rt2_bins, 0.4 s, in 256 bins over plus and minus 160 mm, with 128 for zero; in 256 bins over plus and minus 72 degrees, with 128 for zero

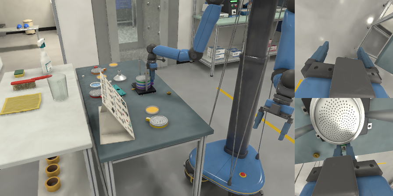R 187 -611 81, 0 -1 -100, -48 -88 0, 17. L 548 317 226, 43 -6 -90, -14 -99 0, 93. Base. Camera 1448 486 822, -65 -59 -48, -66 75 -2

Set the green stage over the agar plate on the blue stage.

0 128 128 128 128 128 128 163 128 128 128 128 128 128 2 128 128 128
